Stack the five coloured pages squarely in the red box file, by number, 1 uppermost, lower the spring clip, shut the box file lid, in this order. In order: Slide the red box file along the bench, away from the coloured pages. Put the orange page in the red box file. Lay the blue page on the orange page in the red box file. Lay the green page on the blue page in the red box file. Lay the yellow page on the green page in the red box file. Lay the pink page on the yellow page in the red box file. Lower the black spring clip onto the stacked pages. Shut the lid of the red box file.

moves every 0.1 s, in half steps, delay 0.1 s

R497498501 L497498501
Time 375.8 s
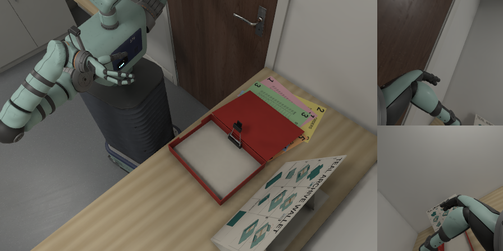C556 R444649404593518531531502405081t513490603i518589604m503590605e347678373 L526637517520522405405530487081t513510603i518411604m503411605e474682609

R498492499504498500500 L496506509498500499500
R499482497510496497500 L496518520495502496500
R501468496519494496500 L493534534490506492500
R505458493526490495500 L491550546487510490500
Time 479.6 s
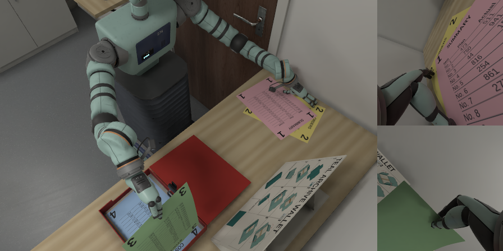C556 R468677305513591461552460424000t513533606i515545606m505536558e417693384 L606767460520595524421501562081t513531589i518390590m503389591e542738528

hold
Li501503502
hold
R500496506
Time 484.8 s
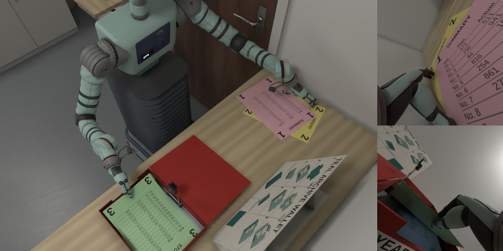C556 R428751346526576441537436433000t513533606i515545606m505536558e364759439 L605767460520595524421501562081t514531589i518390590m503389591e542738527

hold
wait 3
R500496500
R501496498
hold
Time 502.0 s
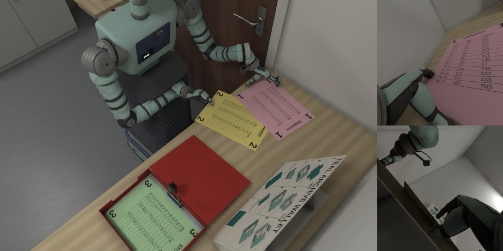C556 R504765456565542437535409477007t513526604i513553606m506536562e409767442 L568767482501598479401504511081t513531588i518390589m503389591e508765546

Rt499505500i500494500
Rt500505500i501494500
Rt500505500i501493499
Rt500505500i501493498
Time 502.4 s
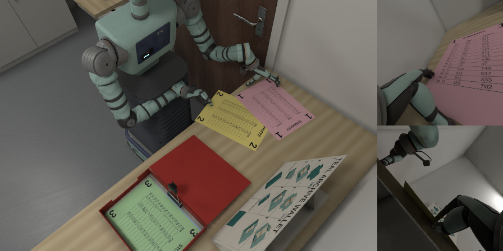C556 R504765456565542437535409477000t512531605i514546606m506536562e409767442 L568767482501598479401504511081t513531588i518390589m503389591e508765546

Rt500506500i501493498
Rt500507499 Lt500500501m499503502
Rt501507498i501493498
Rt501508497i501492497m500500498 Lt499499501
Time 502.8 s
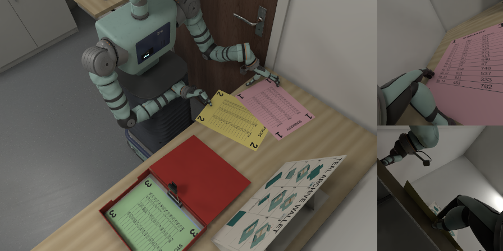C556 R504765456565542437535409477000t512533606i514544606m506536562e409767442 L568767482501598479401504511081t513531589i518390589m503389591e508765546

Rm500500497
hold
Rm500500498
Rm500500498
Lt499500501
hold
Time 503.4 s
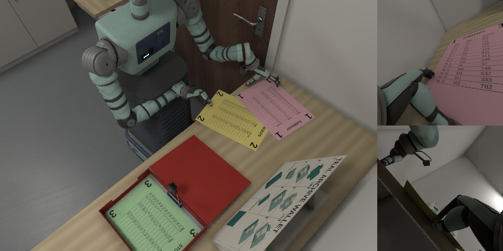C556 R504765456565542437535409477000t512533605i514545606m506536558e409767442 L568767482501598479401503511081t513531589i518390589m503389591e508765546

hold
Lt498499500
R502498501 Lt497499500
hold
R499498502 Lt499500500
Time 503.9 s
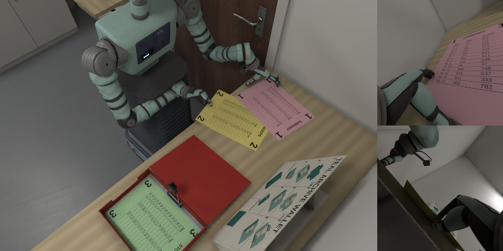C556 R505765456565542437535409477000t512533605i514545606m506536558e409767442 L568767482501598479401503511081t512531589i518390589m503389591e508765546

hold
hold
R487482490505500504500e493498484
R475466482507500509500e482496474
R465456474509500514500e473496475
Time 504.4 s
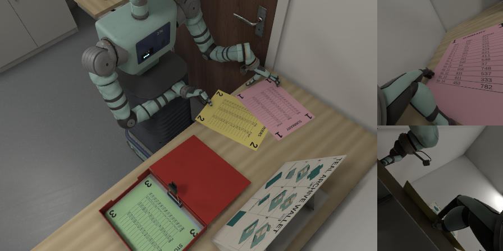C556 R504764456565543437536410475000t512533605i514545606m506536558e409766441 L568767482501598479401503511081t513531589i518390589m504389591e508765546

R460448470513500516500e469496475 Lm500502502
R466442467512500518500e476496480
R474436462511500517500e489496485 Lt500499500
R488430454508500512500e504492480 Lm499503502
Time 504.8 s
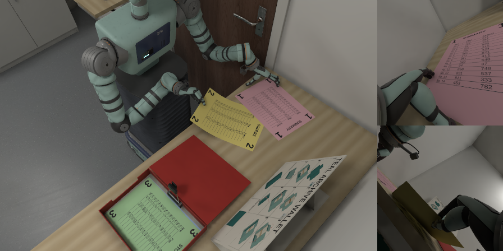C556 R495752448558558443549419467000t512533605i514545606m506536558e402765435 L568767482501598479401503511081t513531589i518390589m504389591e508765546

R502422449504498506500e521488474
R517416446503498503500e537486471
R524416445503498503500e549482474 Lt500500501
R528416444503498503500e555478474 Lt501500501
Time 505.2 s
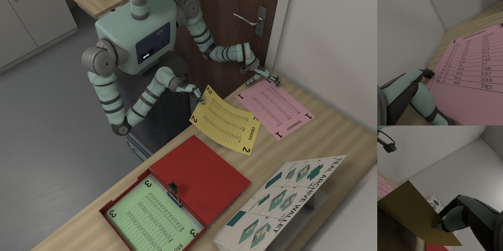C556 R497735437556564447554424465000t512533605i514545606m506536558e410762429 L568767482501598479401504511081t513531588i518390589m503389591e508765546

R529416443504498501500e560476474 Lt500500501
R529416443503500503500e566472479
R531418441504502506500e574466481
R534420440505506508500e580448467 Lm500503502
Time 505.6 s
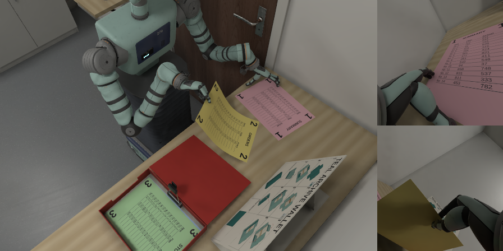C556 R503717424554567449557426463000t512533605i514545606m506536558e425755424 L568767482501598479401504511081t513531589i518390589m503389591e508765546

R535420438507510509500e580430454
R534422436509512510500e574422454
R532424433508512512500e565420461
R526428427508512512500e554426472
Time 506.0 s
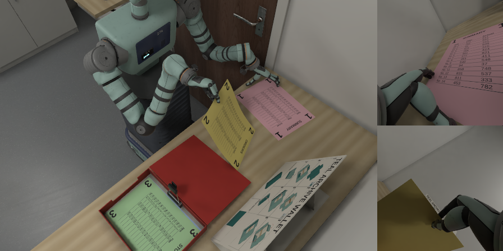C556 R511701410545574450560434455000t512533605i514545606m506536558e441739416 L568767482501598479401504511081t513531589i518390589m504389591e508765546

R519434419508512512500e542432475
R511442412509508514500e529434470
R502450406509506514500e519440473
R493458403509504514500e507446471
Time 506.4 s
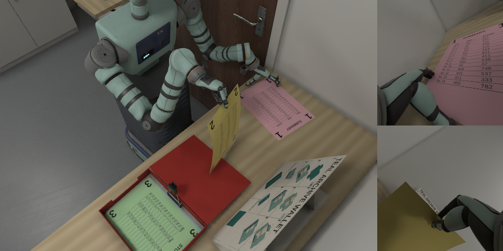C556 R515687391533582454563444446000t512533605i514545606m506536558e449725410 L568767482501598479401504511081t513531589i518390589m504389591e508765546

R485466400509502514500 Lt499499500
R477474399509502514500 Lm499502502
R470480400508502514500
R463484402508504514500
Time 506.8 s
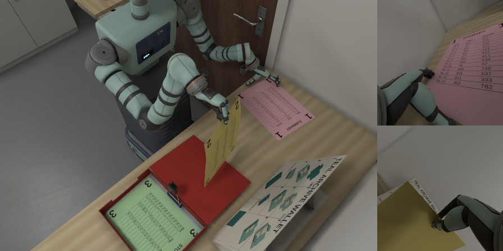C556 R511681370523589460569456442000t512533605i514545606m506536558e447713402 L568767482501598479401504511081t513531589i518390589m504389591e508765546

R457486402508504512500 Lt499500500m499503502
R451488406503506508500
R445490410499508504500
R442492413497508501500
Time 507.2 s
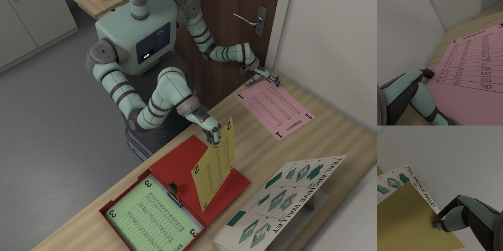C556 R501678349515592464570464438000t512533605i514545606m506536558e440706395 L568767482501598479401504511081t512531589i518390589m503389591e508765546

R439494414496508499500
R438496418496508499500
R436496421498508499500
R434496421498506499500 Lm500503501
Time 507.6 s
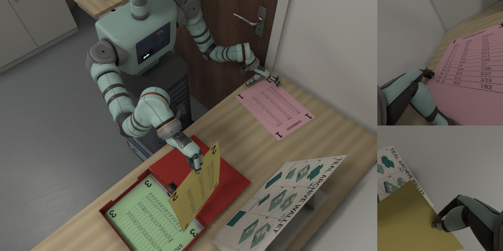C556 R488677329513592462566463435000t512533605i514545606m506536558e430702389 L568767482501598479401504511081t512531589i518390589m503389591e508765546

R434496421497506501500 Lt500500501
R437496426497506501500
R444496433496506499500
R456496448496506499500 Lm500503502
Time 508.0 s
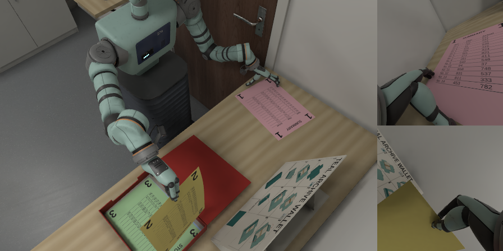C556 R474677312512591461563463432000t512533605i514545606m506536558e422696385 L568767482501598479401503511081t513531589i518390589m503389590e508765546

R470498467
R486498486 Lt499499500
R496496499 Lt498499500
Lt499499500
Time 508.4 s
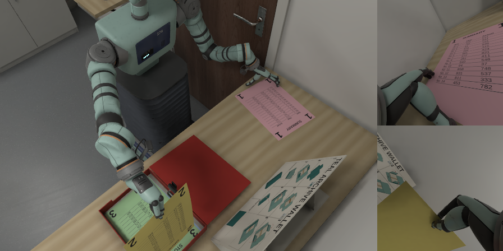C556 R468677305511591460562462431000t512533605i514545606m506536558e420694385 L568767482501598479401503511081t513531589i518390589m503389590e508765546

hold
Lt500500501
hold
R502496505
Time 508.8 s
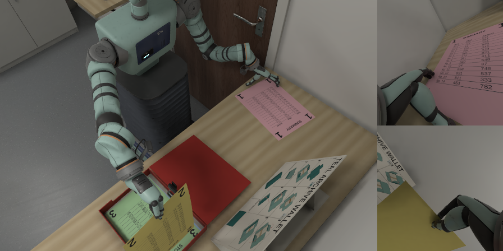C556 R468677305511591459562462431000t512533605i514545606m506536558e420694384 L568767482501598479401503511081t512531589i518390589m503389590e508765546

hold
Lt499499500m500504503
R500496504
Lt500499500
